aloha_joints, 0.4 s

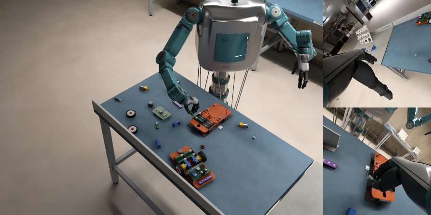R joints 39 36 -33 70 85 -95 -96, 432 -268 80, -1 4 -100, -34 94 4, 9, tips 15 34 125, 23 58 125, 6 58 126. L joints 44 38 -15 122 41 -110 32, 467 279 327, 0 0 -100, -100 0 0, 96, tips 15 12 123, 21 -106 124, 4 -106 125. Torso joints 430. Base. Camera 1754 -497 1389, -72 3 -69, 5 100 0
[0.776, 0.671, -0.264, 2.129, 0.719, -1.921, 0.565, 1.00, 0.015, 0.012, 0.123, 0.021, -0.106, 0.124, 0.004, -0.106, 0.125, 0.683, 0.631, -0.576, 1.218, 1.484, -1.650, -1.676, 0.09, 0.015, 0.034, 0.125, 0.023, 0.058, 0.125, 0.006, 0.058, 0.126, 0.430, 0.000, 0.000, 0.000]

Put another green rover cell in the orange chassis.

[0.776, 0.671, -0.263, 2.130, 0.720, -1.921, 0.565, 1.00, 0.015, 0.012, 0.123, 0.021, -0.106, 0.124, 0.004, -0.106, 0.125, 0.843, 0.439, -0.716, 1.034, 1.415, -1.760, -1.864, 0.00, 0.014, 0.048, 0.120, 0.023, 0.053, 0.124, 0.006, 0.050, 0.123, 0.430, 0.000, 0.000, 0.000]
